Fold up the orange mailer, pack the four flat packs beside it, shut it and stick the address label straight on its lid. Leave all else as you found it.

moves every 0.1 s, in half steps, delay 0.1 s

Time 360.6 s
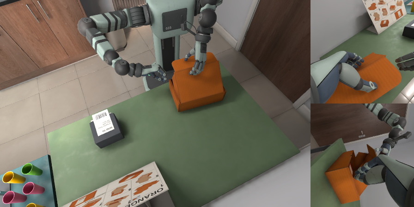C559 R495679391559578477579450535000t513533605i518543606m504542605r490542602e403642447 L524662391453588501475486596064t513499604i518423605m503423605r489422602e583610470

R523510489533502491500t501512495i499492497m500496498
R522512490530500492500t501513495i499491497
R521524497518500496500t501503499i500497499m500499500
R520536504
R509534505t501501499
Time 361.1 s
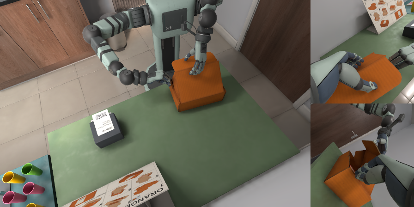C559 R501684389563577496576439521000t512535604i518541605m503541605r490542602e409647440 L524662391453588501475486596064t513499604i518423605m503423605r489422602e583610470

R499528503500500500500i500499500
R496526502t500503498i500495498m500499499r500496500
Rt501503499
Rt500505498i499489496m500498499
Rt500505499
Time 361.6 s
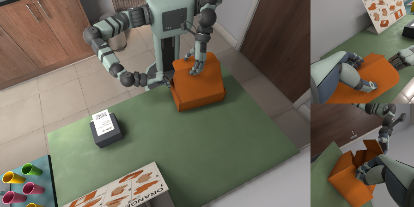C559 R501685388565576495575437521000t513536603i519547607m503541605r490539603e409649439 L524662392453588501475486596064t513500604i518423605m503423605r489422602e583610469

hold
Rt499500500i498490497m500499500 Lt500499501
Rt499500500 L502500499
L502502499
hold
Li500501500
Lt500493501i500504501m500502500
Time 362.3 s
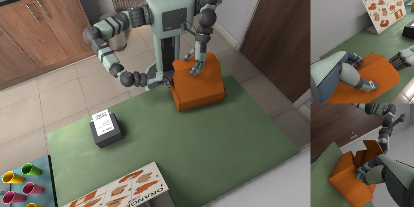C559 R501686389565576495575437521000t513536603i518546607m503541605r490538602e409649439 L524662392453588501475486596064t513500605i518423605m503423605r489422602e583611469

hold
R504524503 Lt500494500i500503500
R503530501
R501532502
R503534501 Lt500497500
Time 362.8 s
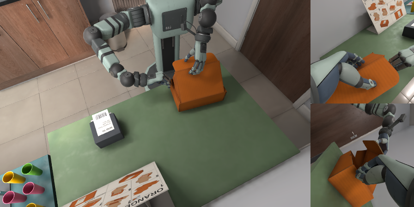C559 R501686389565576495575437522000t513536603i518547607m503541605r490538602e409649439 L524662392453588501475486596056t513494605i518427606m503424605r489422602e583611469

Rt500504499i499487496m500498499
R505532502
Lt499499500i500499500
R505532502t499500500i500488497m501499500 Lt499500500
Lt499502500i500498500m500499500
R505534502
R505536502 Lt499502500i500498500
hold
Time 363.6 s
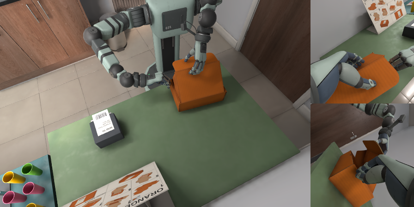C559 R500686389566575495574436522000t513537603i517549607m504541606r490538602e409650439 L524662392453588501475486596058t513495605i518425606m503424605r489422602e583611469

R504538503m500499499 Lt500502499
hold
Ri500487496 Li500499500m500499500
Lt500501500
R505538502 L504500498497498499500
L507504501485500496500
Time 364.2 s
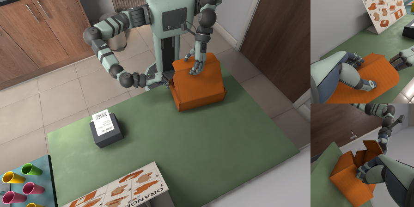C559 R500686388566575495574436522000t513537604i518550607m504541605r490538602e409650439 L524662392453588501475486596061t513497604i518424606m503423605r489422602e583611469

L511512504472500491500t499501500
R506538504 L509518500464500490500t499502500i500499500
L505520496467500491500t498502500
L503516496480500496500
L504508498493500499500t497499500
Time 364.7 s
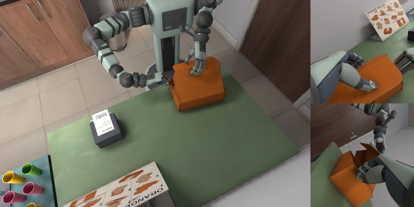C559 R500686388566575495574436522000t513537604i518550607m504541605r490538602e409650439 L526665391459589479474511596065t514500605i518423606m503423605r489422602e587610472

hold
hold
L504508494492500497500t497498500
L506518490483500497500t497497500
L506534490478500495500t496496500
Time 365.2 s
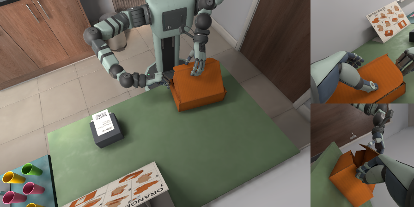C559 R500686388566575495574436522000t513537604i518550607m504541605r490538602e409650439 L526666391460588474474516595066t514501604i518423606m503423605r489422602e587611472

L506542490477500493500
L506536488t496495500
L507526486
L506516488t495494500
hold
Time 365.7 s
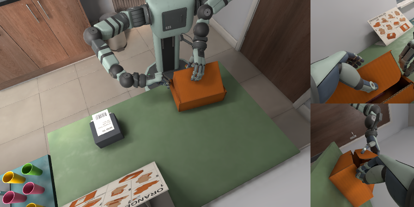C559 R500686388566575495574436522000t513537604i518550607m504541605r490538602e409650439 L526673388463585462475530592065t514501604i518423606m503423605r489422602e587613468

hold
Lt495495500
hold
L504512498495500498500
L501520502487500495500
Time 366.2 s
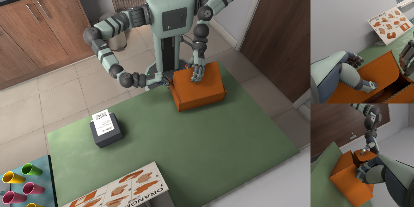C559 R500686388566575495574436522000t513537604i518550607m504541605r490538602e409650439 L526674388463585462476530592064t513499604i518423606m503423605r489422602e587614468

L500524504482500495500
L499524507480500496500
L500522509482500495500t498496501
L499520512489500496500t499497501i500499500m500499500r500499500
L496516520500500500500t499501501i500496500m500496500r500497500
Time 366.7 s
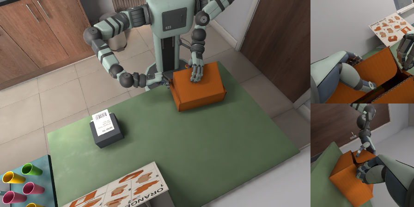C559 R500686388566575495574436522000t513537604i518550607m504541605r490538602e409650439 L526678390466580450477544587063t510498604i518423606m503422605r489421602e585615466

R506532504 L493510528508500503500t500503501m500496500r500497500
R512502506 L491506533512500503500t500503500m500497500
R510468506 L491510533514500502500t502503500
R478454504 L491520527508500503500t502502499m501502500r501505501
R438452501t500502499i499498499m500500499r500504500 L493532519m500503500
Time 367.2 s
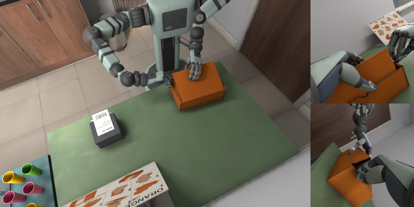C559 R501684389564577496576438520000t512535604i518542605m504541605r490538602e409648439 L524681396465582455476539589072t510501605i518419606m503415605r489413601e584613467

R420462500t500502499 L494540512503500501500m500504500r500507501
R425468500500500500500 L498540505t501501500m500504500
R455480499t500503499 L500526504r499507501e500518482
R487492500i500499500 Lm500501500r500507501
R501498502 Lr499508501
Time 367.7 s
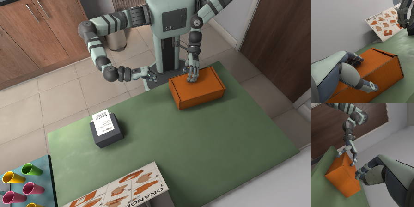C559 R484674388564577496576438520000t512534604i517541605m504541604r490542602e402646447 L523689398465583456476538589072t512503605i518419606m504419605r490415602e581616463

Rt500503499 Lm500499500
Ri500498499 Lr499508501
R502500504 Lr499508501
Rt500501500i501500500m500499500
Rt499490502i501512503m500495494r500498498 Lr499508501
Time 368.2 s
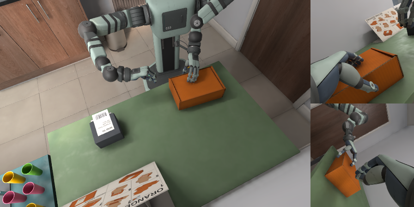C559 R484674388564577496576438520000t512535604i518543605m504541605r490542602e402646447 L523689398465582456476538589072t513503605i518419606m504418605r490417602e582616463

Rt499476503i500528503m501490479r502489485 Lr499509501
Rt498466502i497537500m502493465r503487467
Rt501463498i495534496m501499467r502493461
Rt501473496r500502469
Ri496512496m500503493r499505484 Lr499509502
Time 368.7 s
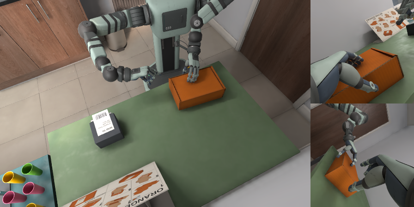C559 R484674388564577496576438520045t511499606i516580607m505533568r493529566e402646447 L523689398465582455476538589072t513503605i518419606m504418605r490417602e582616463

Rt501494498m500502497
Rm500502498
Rt501503501i499500500r500501499
R500492500519508502500t500509501i500495500m500501499 L501480502
R497484499546520504500t500512501i500492500 L504442503m500501500r499506501
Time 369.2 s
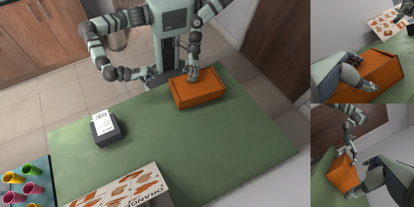C559 R484674388563577497576438519057t513491603i512585605m505536563r492534556e402646447 L523688399465582456476538589072t513503605i518419606m504418605r490418603e582616463

R496480500563526507500t500513501i500490500 L523426498505504496500t500496500i500503500m500505500r500500499
R496480500567528506500t500512500i500490500 L553442495509510487500i500504500r500500499
R496482497567528506500t500512500i500490500 L576460488511514481500t500496500m500505500r500502499
R495486498565528507500t500512500i500489500 L585474484512516479500t500496500i500504500m500505500r500504499
R493488499565530507500t500511500i500489500 L585480484514518478500t500496500i500504500m500505500r500504500e562520532
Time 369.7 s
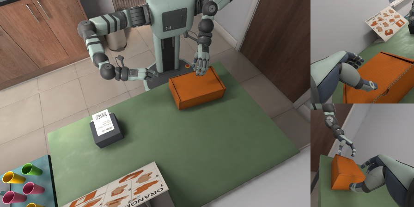C559 R482670388561574527578449464031t513510604i513570605m505537563r492534555e401646448 L536674396471589464487533593063t513499605i518422606m504424605r489425602e594612475

R491488500566530504500t500509500i500489500 L584480486514518478500t500496500i500504500m500505500r500505500
R492490502566532504500t500507500i500495500 L586480485514516478500t500496500i500504500m500505500r500505500
R494494501564532505500t500502500i500495500 L586480485514516478500t500496500i500504500m500505500r500505500
R492498502563534503500t500499500i500499500 L586480485514516478500t500496500i500504500m500505500r500505500
R492500502562536504500t501505499i501492499m500500499 L586480485512516479500t500496500i500504500m500505500r500505500
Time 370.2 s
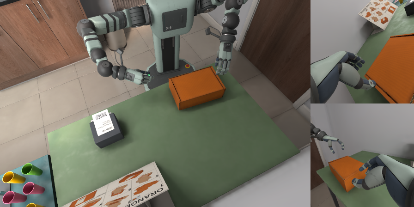C559 R480667388570553548562489422015t513520605i513559605m505537563r492534555e399646451 L559670392485597481508520598051t513493605i518429606m504431605r489432602e606615483

R493500503562536504500t500502500i500499500m500499500e491510509 L586482485512516479500t500496500i500505500m500505500r500505500
R491500504561538502500t500506499i500494499m500500499 L586482485514516478500t500496500m500505500r500505500
R492504506560540500500t499499500i499502500m500500501 L583482485514516478500t500496500i500505500m500505500r500505500
R492500506560542500500t500499500 L583482485514516478500t500496500i500505500m500505500r500505500
R492500506557542499500 L558488492510512484500t500496500i500506500m500505500r500505500
